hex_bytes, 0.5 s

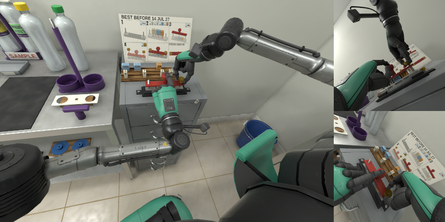R 89 300 426, 0 100 1, -66 -1 75, 9, tips 13 30 124, 18 64 125, 7 44 69, -10 42 62, -22 41 56. L 22 329 381, -22 45 87, 14 89 -43, 0, tips 32 -78 94, 29 -110 121, 6 -40 64, -10 -37 59, -22 -38 55. Base. Head -31 40. Camera 1224, 8 76 64, 99 -10 0

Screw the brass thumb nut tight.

800800800800800800D6B77D70E84181B8EA83D800800800800800800800800800800800800800800800FFF800800800800800800800800800800800800800800800800800800800800
